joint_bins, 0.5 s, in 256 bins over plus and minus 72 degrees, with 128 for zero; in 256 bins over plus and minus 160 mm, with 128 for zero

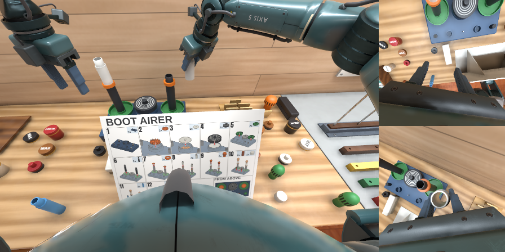R joints 102 19 -98 70 -84 62 13, 631 -35 263, 38 30 -88, 62 -78 0, 34. L joints 113 54 -98 97 -75 100 21, 459 282 302, 0 1 -100, -38 -93 0, 62. Torso joints 386. Base. Head -3 49. Camera 107 -5 531, 65 -4 -76, -6 -100 0

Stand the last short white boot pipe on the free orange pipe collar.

136 115 129 128 127 135 148 69 128 128 128 128 128 128 128 144 128 128 128 128 128 128
